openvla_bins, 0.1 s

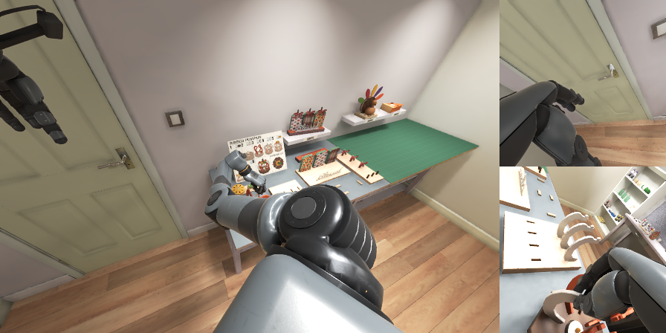R 44 124 878, 3 76 64, 94 20 -29, 0, tips 16 40 124, 24 57 125, 6 56 124, -13 42 57. L -390 -75 324, 0 76 65, 81 38 -44, 96, tips 17 13 122, 29 -106 123, 6 -107 125, -18 -107 121. Camera 815, 0 -76 -65

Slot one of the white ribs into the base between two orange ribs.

128 128 128 128 128 128 4 128 126 128 128 129 128 128 129 128 128 128 128 128 128 128 128 128 128 255 128 128 128 128 128 128 128 128 128 128 128 128
